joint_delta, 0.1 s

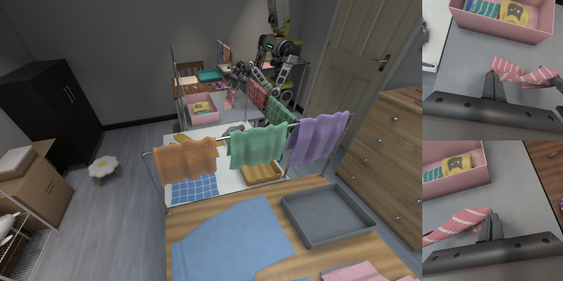R joints 6 4 -28 120 -11 -91 27, 438 -102 921, 61 0 -79, -1 -100 0, 2. L joints 16 9 -35 127 -1 -110 35, 408 94 963, 51 -1 -86, -1 -100 0, 1. Torso joints 485. Base. Camera 885 1452 1583, -12 -76 -64, -98 21 -6

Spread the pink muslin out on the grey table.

R508503503470492538506498 L509500504468499532497499 B500500500
